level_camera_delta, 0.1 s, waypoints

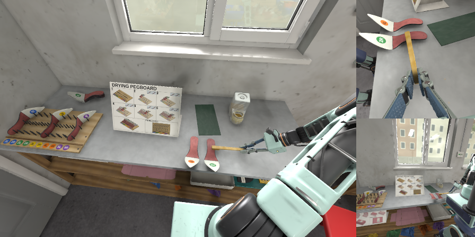R 362 711 398, -67 73 14, 10 -10 99, 13. Base. Head 6 49. Camera 756, 0 75 66, 100 0 0

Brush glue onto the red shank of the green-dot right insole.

R468497504500500501497 B500500500 E499500
